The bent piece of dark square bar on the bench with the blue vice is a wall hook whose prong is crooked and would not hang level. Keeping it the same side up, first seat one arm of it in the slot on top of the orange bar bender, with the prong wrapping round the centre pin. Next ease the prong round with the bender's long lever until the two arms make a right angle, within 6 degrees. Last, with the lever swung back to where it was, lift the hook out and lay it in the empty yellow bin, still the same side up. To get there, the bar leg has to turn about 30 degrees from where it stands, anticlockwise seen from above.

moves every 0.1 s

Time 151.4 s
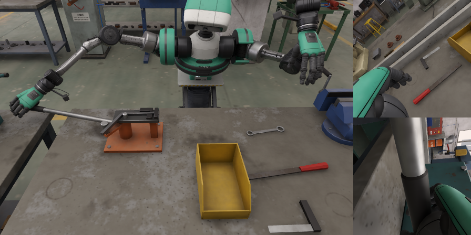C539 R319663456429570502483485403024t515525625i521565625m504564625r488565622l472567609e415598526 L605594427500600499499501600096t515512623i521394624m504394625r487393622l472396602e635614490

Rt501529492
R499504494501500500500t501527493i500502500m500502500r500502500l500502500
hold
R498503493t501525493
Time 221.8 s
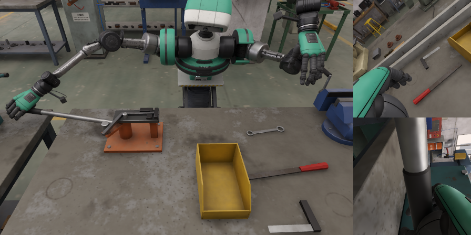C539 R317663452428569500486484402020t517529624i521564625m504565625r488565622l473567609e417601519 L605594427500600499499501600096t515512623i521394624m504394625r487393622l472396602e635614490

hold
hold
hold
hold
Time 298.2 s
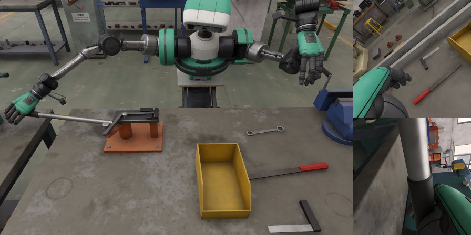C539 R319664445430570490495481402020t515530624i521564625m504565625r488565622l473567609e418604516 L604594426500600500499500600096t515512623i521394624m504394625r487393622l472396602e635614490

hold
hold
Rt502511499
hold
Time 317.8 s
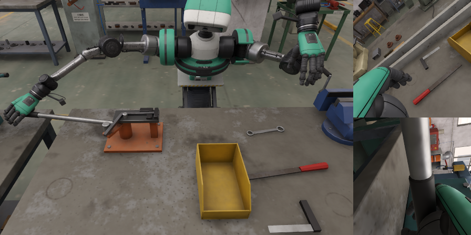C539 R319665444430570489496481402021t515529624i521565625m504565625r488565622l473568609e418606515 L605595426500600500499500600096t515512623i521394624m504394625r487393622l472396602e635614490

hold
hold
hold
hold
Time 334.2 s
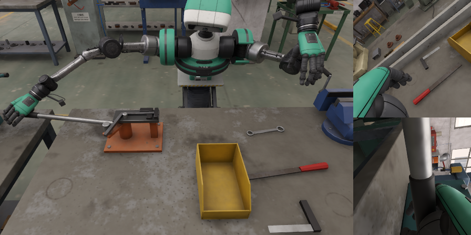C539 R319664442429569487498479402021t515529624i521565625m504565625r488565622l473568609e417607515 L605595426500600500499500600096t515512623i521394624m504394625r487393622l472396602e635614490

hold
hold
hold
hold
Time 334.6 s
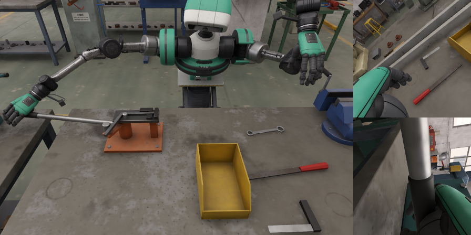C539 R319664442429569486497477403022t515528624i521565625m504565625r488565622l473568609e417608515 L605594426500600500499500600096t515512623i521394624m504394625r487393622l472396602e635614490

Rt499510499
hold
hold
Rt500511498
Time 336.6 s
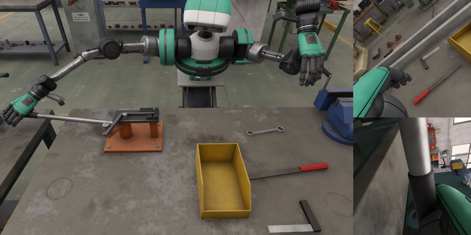C539 R318665443431572489495480402017t514533624i521565625m504565625r488566622l473568609e418608513 L604595426500600500499500600096t515512623i521394624m504394625r487393622l472396602e635614490

R503500489t502500500r500499500
R503500490502503501500
Rt501501500 L499501497
hold
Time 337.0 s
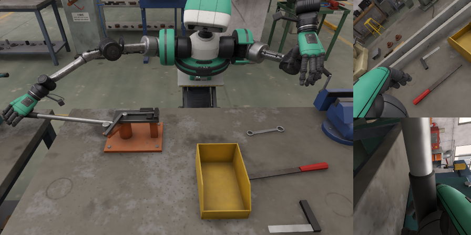C539 R318665443430570490495481402021t515529624i521565625m504565625r488565622l473568609e419608512 L604595426500600500499500600096t515512623i521394624m504394625r487393622l472396602e635614490

R504501491
hold
hold
R505501490t501504500
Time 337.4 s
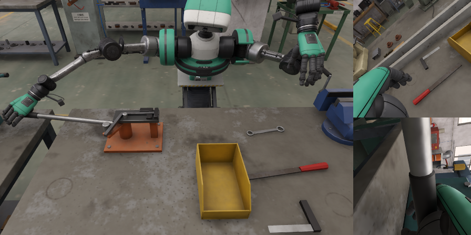C539 R318665443430570490496481402021t515528624i521565625m504565625r488565622l473568609e418608513 L604595426500600500499500600096t515512623i521394624m504394625r487393622l472396602e635614490

hold
hold
hold
Rt501506500
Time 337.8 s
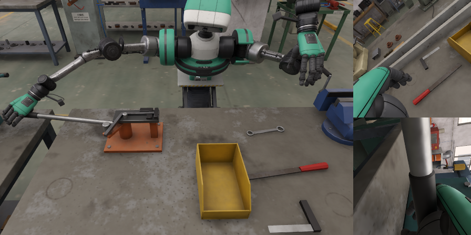C539 R318665443430570490496481402023t515527625i521565625m504565625r488565622l473568609e418608513 L604595426500600500499500600096t515512623i521394624m504394625r487393622l472396602e635614490

R506501490
hold
Rt502507499
hold
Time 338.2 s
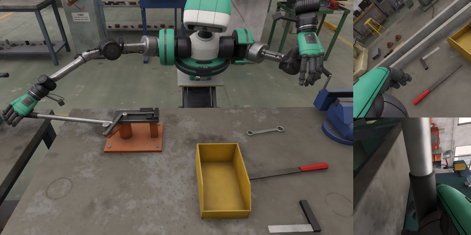C539 R318665443430571490496481402022t514528625i521565625m504565625r488565622l473568609e418608513 L604595426500600500499500600096t515512623i521394624m504394625r487393622l472396602e635614490

hold
R506500489
hold
hold
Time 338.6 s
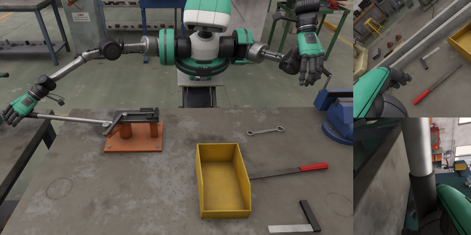C539 R318665443430571490496481402020t515529624i521565625m504565625r488565622l473568609e419608513 L604595426500600500499500600096t515512623i521394624m504394625r487393622l472396602e635614490

R507500489
Rt502504499
hold
R506500489502503501500
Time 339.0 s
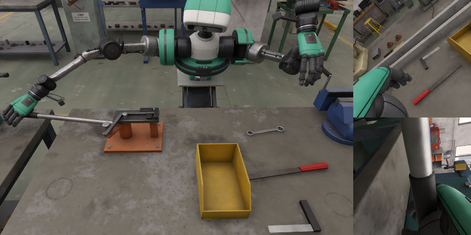C539 R318665443431571490495481402020t514529624i521565625m504565625r488565622l473568609e419607513 L604595426500600500499500600096t515512623i521394624m504394625r487393622l472396602e635614490

R506500489t503504500
R506500489
hold
R506500489
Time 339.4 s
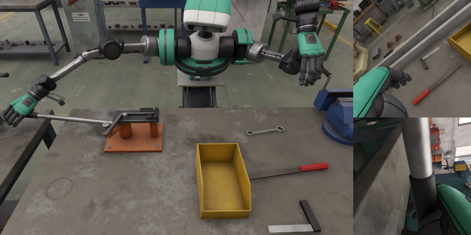C539 R319665443431571489496481402021t515529624i521565625m504565625r488565622l473568609e419607513 L604595426500600500499500600096t515512623i521394624m504394625r487393622l472396602e635614490

hold
hold
R506500489
hold
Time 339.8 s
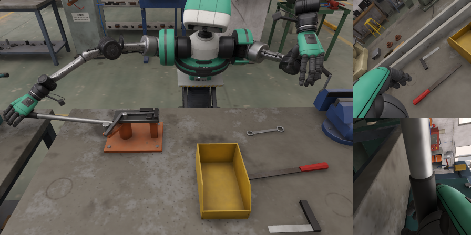C539 R319665443431571489496481402021t515529624i521565625m504565625r488565622l473568609e419607513 L604595426500600500499500600096t515512623i521394624m504394625r487393622l472396602e635614490

hold
R506499489
hold
R506500488
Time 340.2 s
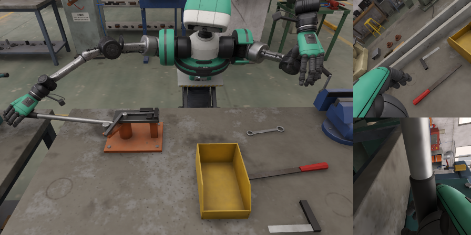C539 R319665443431571489496481402021t515528624i521565625m504565625r488565622l473568609e418607513 L604595426500600500499500600096t515512623i521394624m504394625r487393622l472396602e635614490

hold
hold
R507500488
hold
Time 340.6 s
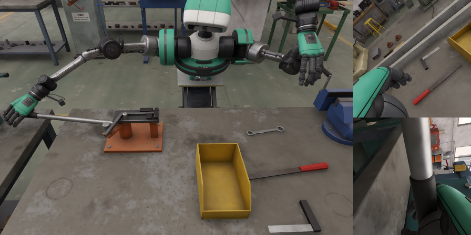C539 R319665443431571489496481402021t515528624i521565625m504565625r488565622l473568609e418607513 L604595426500600500499500600096t515512623i521394624m504394625r487393622l472396602e635614490

hold
Rt502506500
hold
R507499488
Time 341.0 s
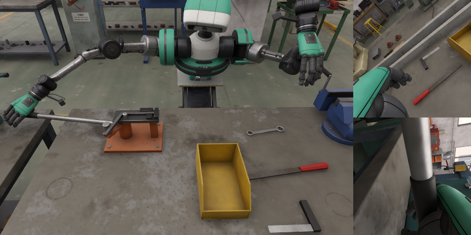C539 R319665443431571489496481402022t515528625i521565625m504565625r488565622l473568609e418607513 L604595426500600500499500600096t515512623i521394624m504394625r487393622l472396602e635614490

hold
hold
hold
hold
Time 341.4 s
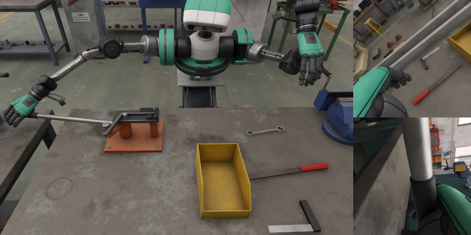C539 R319665443431571489496481402022t515528625i521565625m504565625r488565622l473568609e418606513 L604595426500600500499500600096t515512623i521394624m504394625r487393622l472396602e635614490

hold
hold
hold
Rt502507499
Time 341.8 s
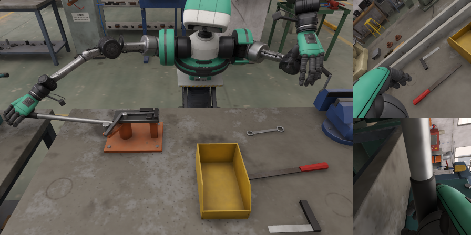C539 R319665443431571489496481402022t515528625i521565625m504565625r488565622l473568609e418606513 L604595426500600500499500600096t515512623i521394624m504394625r487393622l472396602e635614490

hold
hold
hold
hold
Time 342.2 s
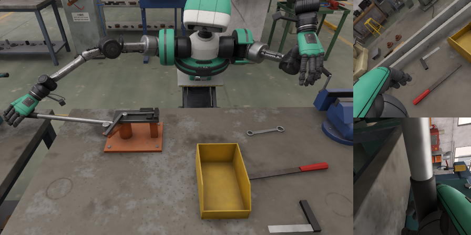C539 R319665443431571489496481402021t515529625i521565625m504565625r488565622l473568609e418606514 L604595426500600500499500600096t515512623i521394624m504394625r487393622l472396602e635614490

Rt503505499
hold
hold
hold
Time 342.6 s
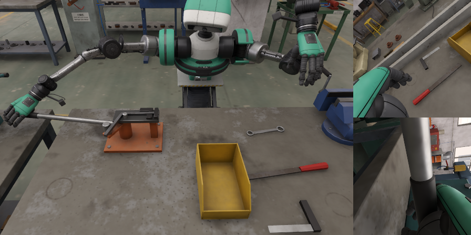C539 R319665442431571489496481402020t515530624i521565625m504565625r488565622l473568609e418606513 L604595426500600500499500600096t515512623i521394624m504394625r487393622l472396602e635614490

R506499488
hold
Rt502504500
hold
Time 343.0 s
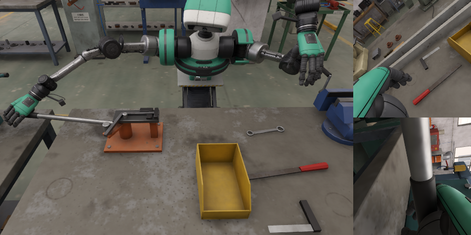C539 R319665442431571489496481402020t515529624i521565625m504565625r488565622l473568609e418606513 L604595426500600500499500600096t515512623i521394624m504394625r487393622l472396602e635614490

hold
hold
hold
hold
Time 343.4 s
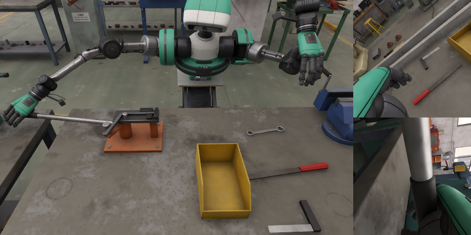C539 R319665442430571488497481402021t515528624i521565625m504565625r488565622l473568609e418606514 L604595426500600500499500600096t515512623i521394624m504394625r487393622l472396602e635614490

hold
hold
hold
hold
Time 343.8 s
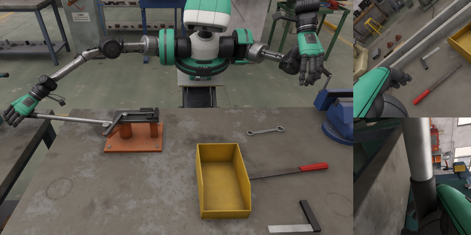C539 R319665442430571488497481402021t515528624i521565625m504565625r488565622l473568609e418606514 L604595426500600500499500600096t515512623i521394624m504394625r487393622l472396602e635614490

R507499487t501506499
R507499487503503501500
L501502496
R506500488t502506500
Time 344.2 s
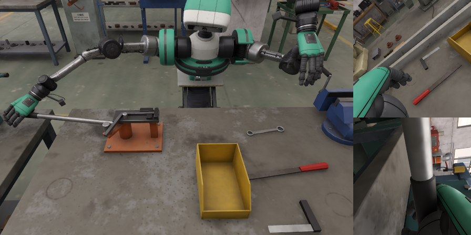C539 R319665442430571488498481402021t515529624i521565625m504565625r488565622l473568609e418607514 L604595426500600500499500600096t515512623i521394624m504394625r487393622l472396602e635614490

hold
hold
hold
hold
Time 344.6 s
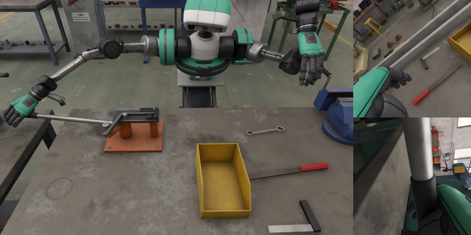C539 R319665442430570488498481402022t515528625i521565625m504565625r488565622l473568609e418607514 L604595426500600500499500600096t515512623i521394624m504394625r487393622l472396602e635614490

hold
hold
Rt502507499
hold
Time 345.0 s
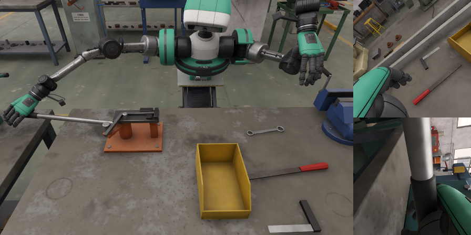C539 R319665442430570488498481402022t515528625i521565625m504565625r488565622l473568609e418607514 L604595426500600500499500600096t515512623i521394624m504394625r487393622l472396602e635614490

hold
R507500487t502507499
hold
hold
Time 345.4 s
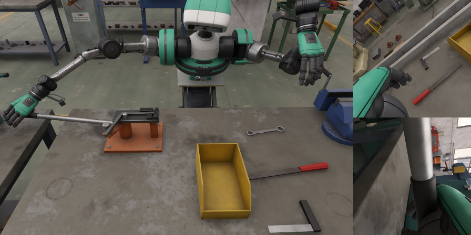C539 R319665442430570488498481402020t515529624i521565625m504565625r488565622l473568609e418607514 L604595426500600500499500600096t515512623i521394624m504394625r487393622l472396602e635614490

hold
hold
hold
Rt502505500
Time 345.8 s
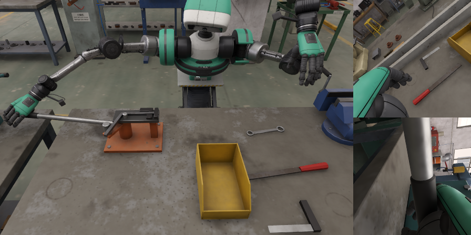C539 R319665442430570487498480402020t515530624i521565625m504565625r488565622l473568609e418607514 L604595426500600500499500600096t515512623i521394624m504394625r487393622l472396602e635614490

hold
hold
hold
Rt502507499
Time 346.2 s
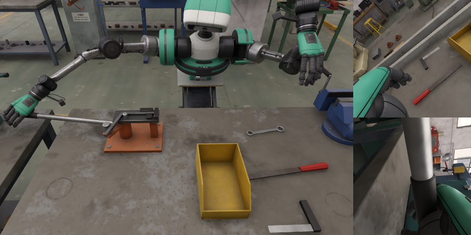C539 R319665442430570487498480402022t515528625i521565625m504565625r488565622l473568609e418607514 L604595426500600500499500600096t515512623i521394624m504394625r487393622l472396602e635614490

hold
hold
hold
hold
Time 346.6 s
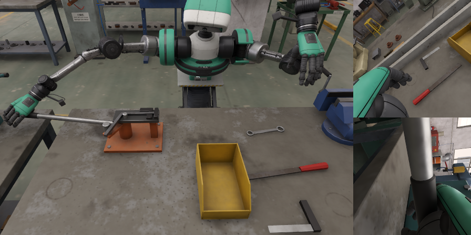C539 R319665442430570488498481402021t515529624i521565625m504565625r488565622l473568609e418607514 L604595426500600500499500600096t515512623i521394624m504394625r487393622l472396602e635614490

hold
hold
hold
hold
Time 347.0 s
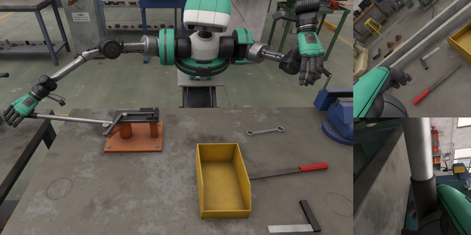C539 R319665442430570488498481402021t515529624i521565625m504565625r488565622l473568609e418607514 L604595426500600500499500600096t515512623i521394624m504394625r487393622l472396602e635614490

hold
hold
hold
hold
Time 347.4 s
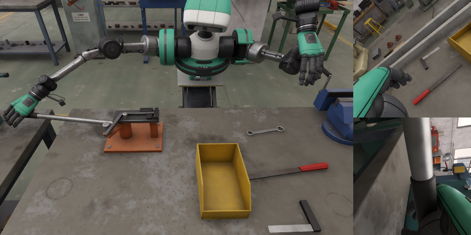C539 R319665442430570488498481402021t515529624i521565625m504565625r488565622l473568609e418607514 L604595426500600500499500600096t515512623i521394624m504394625r487393622l472396602e635614490

R507499487
hold
hold
hold
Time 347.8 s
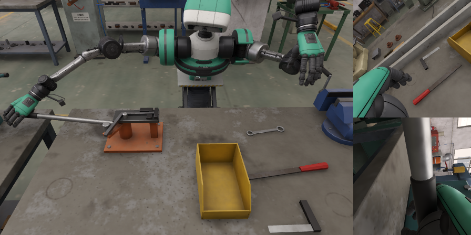C539 R319665442430570488498481402021t515529624i521565625m504565625r488565622l473568609e418607514 L604595426500600500499500600096t515512623i521394624m504394625r487393622l472396602e635614490

hold
R507500487
hold
hold
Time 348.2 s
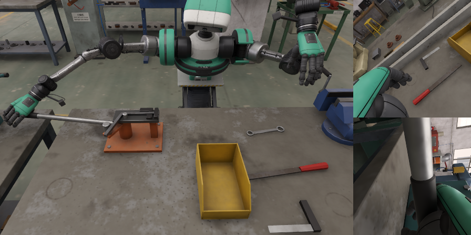C539 R319665442430570487498480402021t515529624i521565625m504565625r488565622l473568609e418607514 L604595426500600500499500600096t515512623i521394624m504394625r487393622l472396602e635614490

Rt501506499
hold
hold
hold
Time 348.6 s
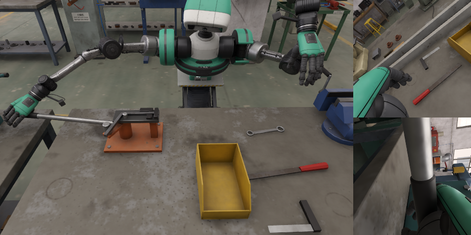C539 R319665442430570487498480402021t515529624i521565625m504565625r488565622l473568609e418607514 L604595426500600500499500600096t515512623i521394624m504394625r487393622l472396602e635614490

hold
hold
R507500487
Rt501505500
